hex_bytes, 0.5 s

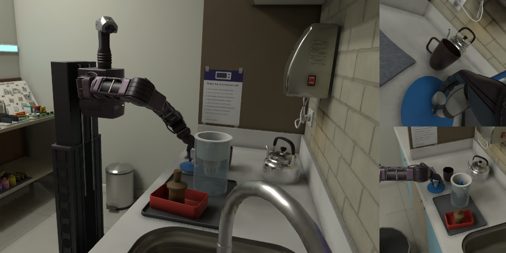R 42 442 1219, 0 100 0, 97 0 -24, 31, tips 13 18 105, 17 62 105, 3 61 106, -10 62 102, -24 65 91. Camera 1360, 1 23 97, 100 -4 0

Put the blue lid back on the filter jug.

7FF7FE84B800800800CFC8028468017FF7928018007958018007928018007887FF
